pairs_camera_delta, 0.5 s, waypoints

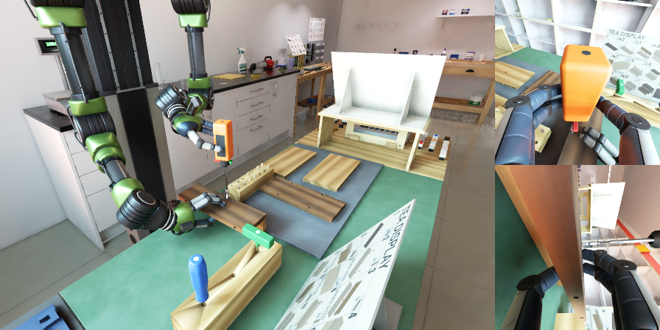R -81 124 775, 85 -22 48, 1 -90 -43, 8, tips 0 -13 144, 12 12 145, -12 12 145. L -68 -57 720, 86 50 -10, -35 43 -83, 35, tips 0 27 145, 12 -25 144, -12 -25 145. Base. Camera 534, -1 -89 -46

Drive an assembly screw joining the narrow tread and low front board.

R: position x=+0 y=+0 z=+0 grip=-8 thumb thumb_x=+0 thumb_y=+35 thumb_z=-23 index index_x=+0 index_y=-33 index_z=-20 middle middle_x=+0 middle_y=-34 middle_z=-21 | L: position x=+1 y=+7 z=+4 rotation rx=+0.6 ry=+0.2 rz=+0.6 grip=-15 thumb thumb_x=+0 thumb_y=-41 thumb_z=-20 index index_x=+0 index_y=+33 index_z=-14 middle middle_x=+0 middle_y=+33 middle_z=-15
